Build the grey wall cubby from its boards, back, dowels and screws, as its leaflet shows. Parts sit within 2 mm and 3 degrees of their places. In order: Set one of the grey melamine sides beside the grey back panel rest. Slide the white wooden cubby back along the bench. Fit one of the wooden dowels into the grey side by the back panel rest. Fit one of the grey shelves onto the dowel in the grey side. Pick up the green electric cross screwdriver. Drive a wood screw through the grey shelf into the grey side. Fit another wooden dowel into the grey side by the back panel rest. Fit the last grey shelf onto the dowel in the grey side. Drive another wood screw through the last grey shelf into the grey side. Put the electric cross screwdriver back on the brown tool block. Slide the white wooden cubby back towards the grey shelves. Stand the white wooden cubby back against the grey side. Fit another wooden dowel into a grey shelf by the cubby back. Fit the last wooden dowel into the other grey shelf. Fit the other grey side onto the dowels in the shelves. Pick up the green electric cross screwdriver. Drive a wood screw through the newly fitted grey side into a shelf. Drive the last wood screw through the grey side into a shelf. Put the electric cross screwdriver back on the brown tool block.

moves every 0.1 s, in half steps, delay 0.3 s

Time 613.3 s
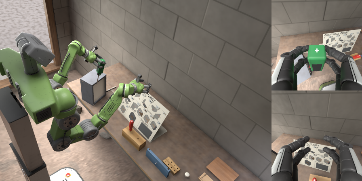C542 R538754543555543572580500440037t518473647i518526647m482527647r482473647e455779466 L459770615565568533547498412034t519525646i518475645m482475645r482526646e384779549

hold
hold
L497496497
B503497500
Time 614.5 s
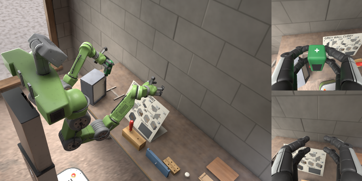C542 R558754539556543570578500437037t518473647i518526647m482527647r482473647e470778466 L475771615560571536551500414034t519525646i518475645m482475645r482526646e398779549

hold
hold
hold
hold
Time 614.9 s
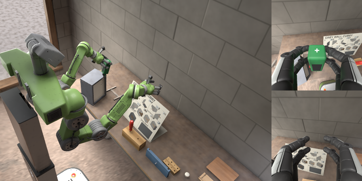C542 R552751539557542571578499437037t518473647i518526647m482527647r482473647e469778465 L469769615561570537552500414034t518525646i518475645m482475645r482526646e398779549

hold
hold
R487494497 L512516455498518496500
L545540412498534493500
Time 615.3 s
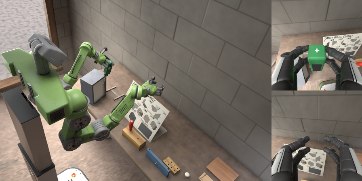C542 R556753539557543570578500437037t518473647i518526647m482527647r482473647e470778466 L474771615561571536551500414034t518525646i518475645m482475645r482526646e399779549

L561552386497540495500
L568550376494542495500
L571546363490542496500e499526470
R500498497 L568542355487542497500
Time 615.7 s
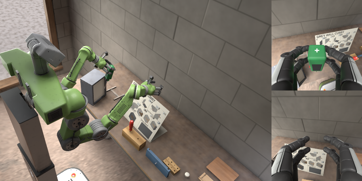C542 R554752539557542570578499437037t518473647i518526647m482527647r482473647e469778466 L478776603568569526537498407034t518525646i518475645m482475645r482526646e397782545

L565538352485542495500
L564532352484540494500
L563528356481538494500
L562526364482538493500i499549470r499450470
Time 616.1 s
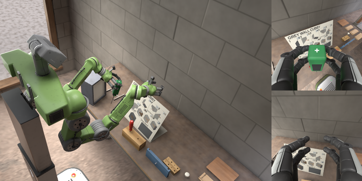C542 R555753539557542570578500437037t518473647i518526647m482527647r482473647e470778466 L495786573573568499507491401034t518525646i518475645m482475645r482526646e396788538

L563526375485538490500
L564524389489538485500
L566524406494540482500
L564524423497542479500
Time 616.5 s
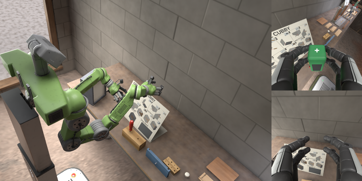C542 R555752539557542570578500437037t518473647i518526647m482527647r482473647e470778466 L509793542572563471479480404034t518525646i518475645m482475645r482526646e400790534

L563526443503546476500
L561530463508548472500
L555532482512546474500
L545534497514538478500
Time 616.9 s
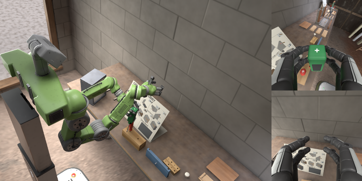C542 R555753539557542570578500437037t518473647i518526647m482527647r482473647e470778466 L524799522567552447449481416034t518525646i518475645m482475645r482526646e410791534

L524536503509522487500
L506536502504508493500
L496522502
L494504500
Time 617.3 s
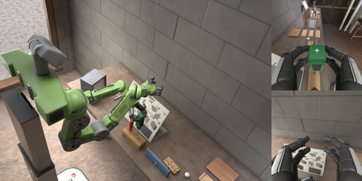C542 R555753539557542570578500437037t518473647i518526647m482527647r482473647e470778466 L535807518556547432423499436034t518525646i518475645m482475645r482526646e425788538

L494498500500500500500
L497498500
Li499549470m499550467r499450470
hold
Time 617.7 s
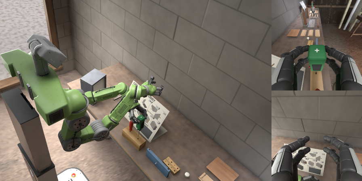C542 R555752539557542571578500437037t518473647i518526647m482527647r482473647e470778466 L535811518556547432422501437034t518525646i518475645m482475645r482526646e426789539

hold
hold
L494494500
L492492501
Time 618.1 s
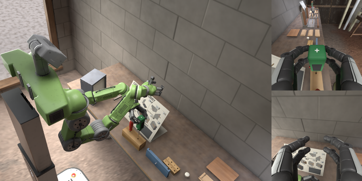C542 R555753539557542571578500437037t518473647i518526647m482527647r482473647e470778466 L536812518556547431422501437034t518525646i518475645m482475645r482526646e426789539

hold
hold
Li499549470m499550467r499450470
Li499549471m499550467r499450471
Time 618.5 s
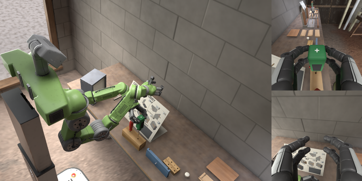C542 R555752539557542571578500437037t518473647i518526647m482527647r482473647e470778466 L535811518556547432422501437035t518525646i518475645m482475645r482526646e426789539

Li499549471m499550467r499450471
Li499549471m499550467r499450471
Lt500463482i499549471m499550467r499450471
L497496500i499549471m499550467r499450471
Re494490498 L499502502i499549471m499550467r499450471e504486501
L499514502i499549470m499550466r499450470
L499522502503500500500i499549470m499550466r499450470
L499526502i499549471m499550467r499450471
L500520503i499549471m499550467r499450471
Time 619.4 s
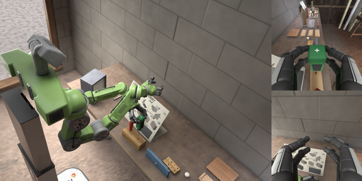C542 R555752539557542571578500437037t518473647i518526647m482527647r482473647e469777466 L535811519556547431422501437035t518525646i518475645m482476645r482526646e426788539

L499520502i499549471m499550467r499450471
L497512500i499549470m499550466r499450470
L494504500i499549470m499550466r499450470
Li499549471m499550467r499450471
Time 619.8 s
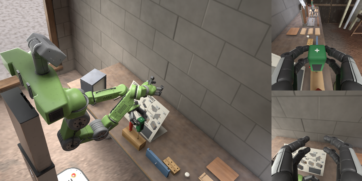C542 R555753539557542571578500437037t518473647i518526647m482527647r482473647e469777465 L536817519556548432422501437035t518525646i518475645m482476645r482526646e427788539

Li499549471m499550467r499450471
Li499549470m499550466r499450470
L497510500i499549470m499550466r499450470
L497536500i499549470m499550466r499450470
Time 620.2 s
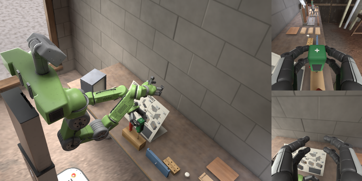C542 R555753539557542571578500437037t518473647i518526647m482527647r482473647e469777465 L536819519556548432422501437035t518525646i518475645m482476645r482526646e427789539

L497550500i499549471m499550467r499450471
L497548500i499549471m499550467r499450471
L494538500i499549470m499550466r499450470
L494528500i499549470m499550466r499450470
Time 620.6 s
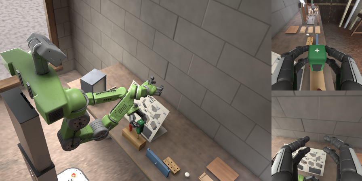C542 R555753539557542571578500437037t518473647i518526647m482527647r482473647e469777465 L536825519556548432422501437035t519525646i518475645m482476645r482526646e427789539

L497516500i499549470m499550466r499450470
L497506500i499549471m499550467r499450471
Li499549471m499550467r499450471
Li499549470m499550466r499450470
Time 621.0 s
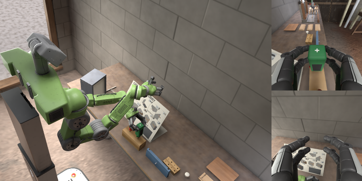C542 R555753539557542571578500437037t518473647i518526647m482527647r482473647e469777465 L536833519556548432422501437035t519525646i518475645m482476645r482526646e427791539

Li499549470m499550466r498450470
Lt500480493i499528489m499529487r499471489
Lt500499500i500501500m500501500r500499500
Lt500501500i500499500m500499500r500501500
Lt500501500i500499500m500499500r500501500
Lt500501500i500499500m500499500r500501500
Lt500502500i500499500m500499500r500501500
Lt500508500i500492501m500492501r500507500
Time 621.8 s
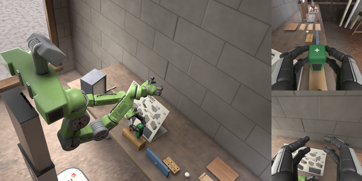C542 R555753539557542571578500437037t518473647i518526647m482527647r482473647e469777465 L536833519556548432422501437040t519528646i518472646m482473646r482529646e428791540

Li500492501m500492501r500508500
Li500494501r500506500
Lr500502500
hold
hold
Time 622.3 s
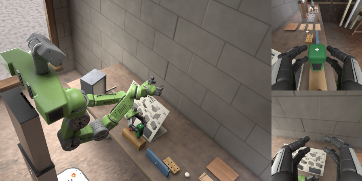C542 R555753539557542571578500437037t518473647i518526647m482527647r482473647e469777465 L536833519556548432422501437054t519535646i518465647m482466646r482535647e428791540

hold
hold
L498500499
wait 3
L485484514
L472468529
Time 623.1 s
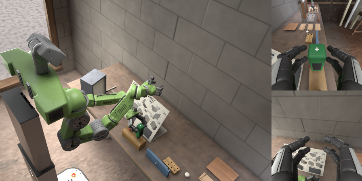C542 R555753539557542571578500437037t518473647i518526647m482527647r482473647e469777465 L536834519556548432422501437056t519536646i518464647m482465646r482536647e428791540

L466450536
L463436540
L459424547499498502500
L454420556500494506500
